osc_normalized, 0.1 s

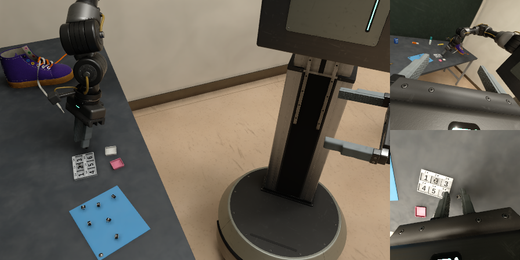R 464 -551 43, 34 -13 -93, -34 -94 1, 24. L 458 56 320, -5 -100 -7, -98 3 18, 110. Camera 996 14 729, -68 -29 -67, -39 92 0

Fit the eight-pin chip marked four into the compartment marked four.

[-0.011, -0.006, -0.009, 0.010, 0.006, 0.029, 0.56, 0.000, 0.000, 0.000, 0.000, 0.000, 0.000, -1.00]
